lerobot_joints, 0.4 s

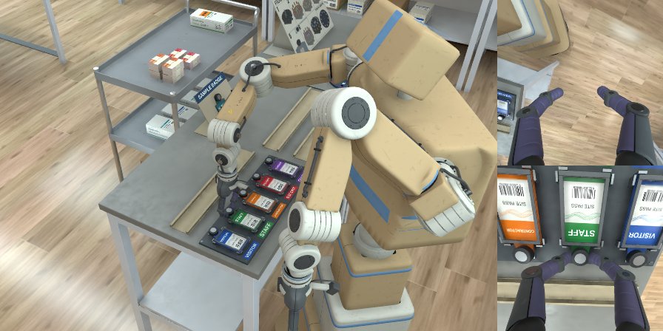R joints 80 17 -108 75 -67 -4 96, 414 -191 33, 0 0 -100, 59 81 -1, 24, tips 0 -21 145, 0 20 146. L joints 138 -17 146 126 36 19 73, 324 333 226, 0 0 -100, 22 98 0, 53, tips 0 35 146, 0 -35 147. Torso joints 623. Base. Camera 492 925 1204, -9 -74 -66, -99 13 0
{"right_j1.pos": 80.4, "right_j2.pos": 16.5, "right_j3.pos": -108.4, "right_j4.pos": 75.2, "right_j5.pos": -67.4, "right_j6.pos": -4.0, "right_j7.pos": 95.5, "right_grip.pos": 19, "right_thumb_x.pos": 0.0, "right_thumb_y.pos": -20.5, "right_thumb_z.pos": 145.5, "right_index_x.pos": 0.0, "right_index_y.pos": 20.4, "right_index_z.pos": 145.9, "left_j1.pos": 138.5, "left_j2.pos": -17.2, "left_j3.pos": 146.0, "left_j4.pos": 126.1, "left_j5.pos": 36.0, "left_j6.pos": 18.6, "left_j7.pos": 73.0, "left_grip.pos": 42, "left_thumb_x.pos": 0.0, "left_thumb_y.pos": 35.3, "left_thumb_z.pos": 145.9, "left_index_x.pos": 0.0, "left_index_y.pos": -34.6, "left_index_z.pos": 146.7, "t1.pos": 622.8, "forward.pos": 0.0, "left.pos": 0.0, "turn_left.pos": 0.0}

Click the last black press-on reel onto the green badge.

{"right_j1.pos": 79.1, "right_j2.pos": 15.8, "right_j3.pos": -108.9, "right_j4.pos": 73.0, "right_j5.pos": -66.3, "right_j6.pos": -4.1, "right_j7.pos": 94.2, "right_grip.pos": 6, "right_thumb_x.pos": 0.0, "right_thumb_y.pos": 10.5, "right_thumb_z.pos": 129.4, "right_index_x.pos": 0.0, "right_index_y.pos": -23.0, "right_index_z.pos": 119.6, "left_j1.pos": 138.4, "left_j2.pos": -17.2, "left_j3.pos": 146.1, "left_j4.pos": 125.8, "left_j5.pos": 36.0, "left_j6.pos": 18.8, "left_j7.pos": 73.2, "left_grip.pos": 42, "left_thumb_x.pos": 0.0, "left_thumb_y.pos": 35.3, "left_thumb_z.pos": 146.0, "left_index_x.pos": 0.0, "left_index_y.pos": -35.3, "left_index_z.pos": 146.8, "t1.pos": 622.6, "forward.pos": -0.1, "left.pos": 0.1, "turn_left.pos": 0.0}
